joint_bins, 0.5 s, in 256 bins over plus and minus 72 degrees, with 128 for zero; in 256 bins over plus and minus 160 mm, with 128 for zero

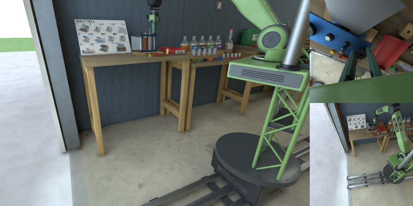R joints 0 42 86 0 53 -24, 947 7 964, 0 0 -100, 40 -91 0, 27. Torso joints 583. Base. Camera -192 1126 1018, 65 -65 -40, -70 -71 1

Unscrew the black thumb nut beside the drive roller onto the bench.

128 128 128 128 128 51 0 128 128 128 128
